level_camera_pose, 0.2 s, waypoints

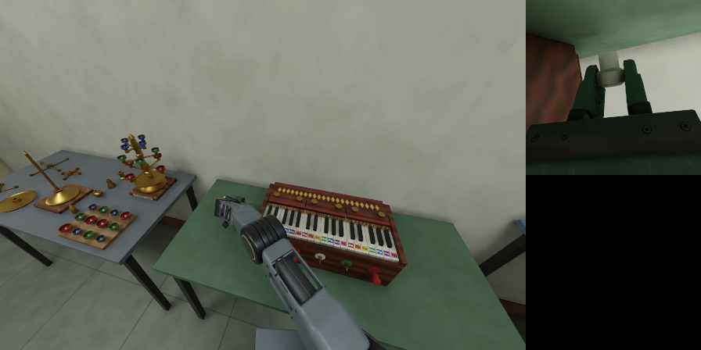R -87 715 659, 39 65 65, -86 0 51, 25. Base. Camera 792, 0 62 78, 100 0 0
R478679415539565565414500551025 B500500500

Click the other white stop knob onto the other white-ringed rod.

R478664415539565565414500551000
